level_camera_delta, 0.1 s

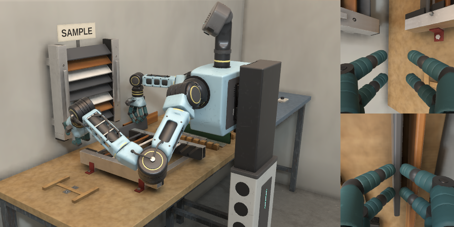R -164 630 1930, 0 100 0, -82 0 57, 4, tips 19 -9 130, 19 11 131, -19 10 131, -19 -10 130. L -352 504 1358, -30 65 69, 59 70 -40, 26, tips 19 21 131, 19 -21 131, -19 -21 131, -19 21 131. Base. Camera 694, 0 29 96, 100 -1 0

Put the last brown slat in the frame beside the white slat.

R482500473500500500496t500512494i500481490m500482491r500517491 L500500500500500500501t500500500i500499500m500500500r500500500 B500500500
